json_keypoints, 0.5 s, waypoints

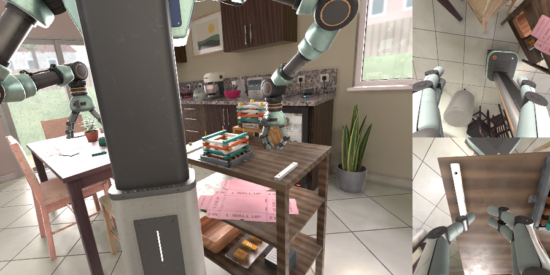R 191 -436 94, 0 0 -100, 76 65 0, 22, tips 0 -20 145, 12 19 147, -12 18 146. L 259 299 220, 0 0 -100, 0 -100 0, 126, tips 0 75 145, 12 -74 147, -12 -74 147. Base. Camera -646 -111 385, 97 -6 -26, -9 -99 -9
{"right": {"points": [190.9, -435.2, 213.6, 175.4, -449.3, 93.6, 206.9, -422.1, 93.5], "thumb": [0.0, -20.1, 145.3], "index": [11.5, 18.9, 146.7], "middle": [-11.5, 18.4, 146.5]}, "left": {"points": [259.7, 298.8, 340.3, 259.5, 225.8, 220.2, 259.2, 371.9, 220.3], "thumb": [0.0, 75.1, 145.4], "index": [11.5, -74.1, 146.5], "middle": [-11.5, -74.1, 146.5]}, "base": [0.0, 0.0, 0.000]}

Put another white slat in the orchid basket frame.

{"right": {"points": [147.9, -473.4, 177.9, 132.4, -486.7, 57.8, 163.9, -459.2, 58.0], "thumb": [0.0, -20.1, 145.7], "index": [11.5, 19.0, 146.3]}, "left": {"points": [258.7, 299.0, 340.5, 258.5, 226.0, 220.5, 258.3, 372.1, 220.5]}, "base": [0.6, 0.5, 0.000]}
